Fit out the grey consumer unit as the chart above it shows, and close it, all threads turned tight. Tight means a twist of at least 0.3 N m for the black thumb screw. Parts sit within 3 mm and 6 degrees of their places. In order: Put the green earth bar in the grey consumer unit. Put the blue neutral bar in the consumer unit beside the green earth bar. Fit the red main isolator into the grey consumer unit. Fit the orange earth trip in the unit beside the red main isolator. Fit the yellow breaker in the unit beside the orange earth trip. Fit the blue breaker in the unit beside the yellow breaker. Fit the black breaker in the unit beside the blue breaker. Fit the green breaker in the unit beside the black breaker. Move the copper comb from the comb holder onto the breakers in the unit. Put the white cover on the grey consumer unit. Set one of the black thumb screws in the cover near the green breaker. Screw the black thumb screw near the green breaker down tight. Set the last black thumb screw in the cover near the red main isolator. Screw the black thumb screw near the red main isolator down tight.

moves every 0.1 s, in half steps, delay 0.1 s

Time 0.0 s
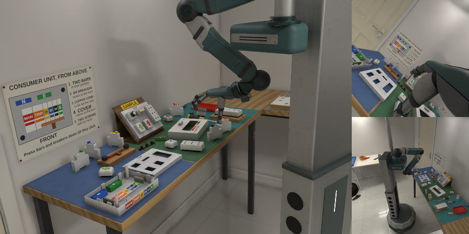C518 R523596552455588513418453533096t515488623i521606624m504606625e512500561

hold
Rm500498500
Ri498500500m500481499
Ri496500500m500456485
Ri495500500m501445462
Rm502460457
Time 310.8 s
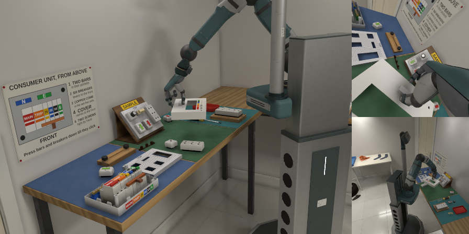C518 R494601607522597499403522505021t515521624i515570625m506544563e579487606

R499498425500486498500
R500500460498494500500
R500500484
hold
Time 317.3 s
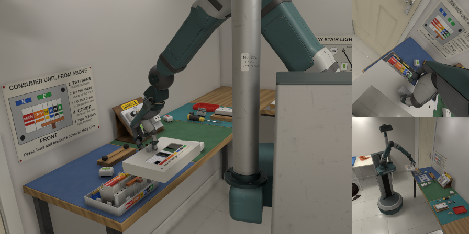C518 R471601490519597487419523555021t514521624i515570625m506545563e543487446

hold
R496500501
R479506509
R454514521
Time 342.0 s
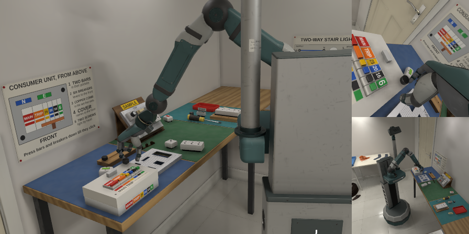C518 R448626528500600504402500519021t515522624i515571625m507544574e530505510

R491500505i500501500
hold
hold
R485500494
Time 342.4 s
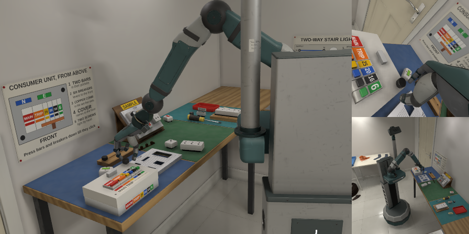C518 R446626528500600504402500520021t515522624i515572625m507544574e530506510

R474500488498500500500
R479500481498500500500
R490500473496500501500
R489498467496500501500
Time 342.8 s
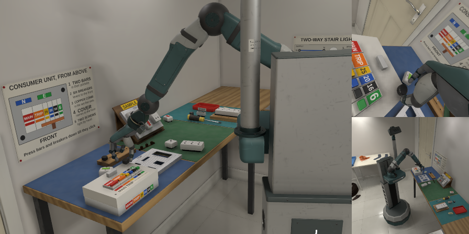C518 R443626524500600502402500519024t511519624i515572625m507544574e528507509

R485498466496500501500t505503500
R504500469496500503500t506506500
R529500476t505508500
R541498490t501503500
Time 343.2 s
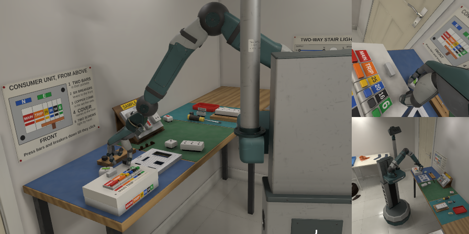C518 R444626518500600500402500519021t516522624i515572625m507544574e529506506

R535498505502500500500t499500500
R521500519
R510502527504500497500
R515502534504500497500i499499500
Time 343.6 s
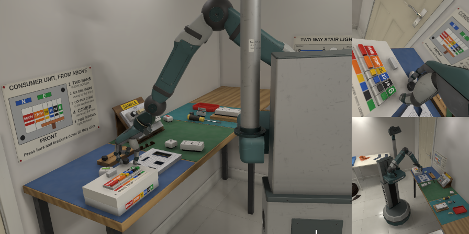C518 R448626520500600502402499519023t516522624i516576625m507544574e531504507

R520502538504500497500i499496500
R499502535i500492500
R471500526502500500500i500492500
R459500510500500500500i500498500
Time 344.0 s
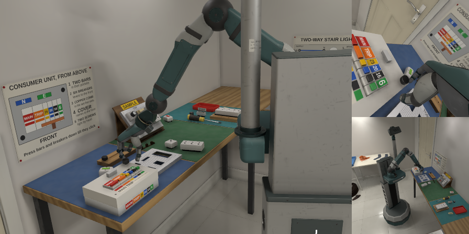C518 R447626527501600504402500519021t515522624i515571625m507544574e530505510

R465500495498500500500i500501500
R479498481
R492500473496500501500
R489498467496500503500
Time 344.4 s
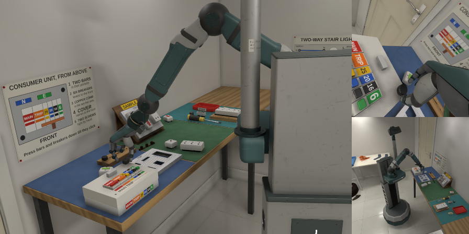C518 R443626524501600502402500519024t511519624i515572625m507544574e528507509

R485498466496500503500t505503500
R504500469496500501500t506506500
R529500476t505508499
R541498490t501503500
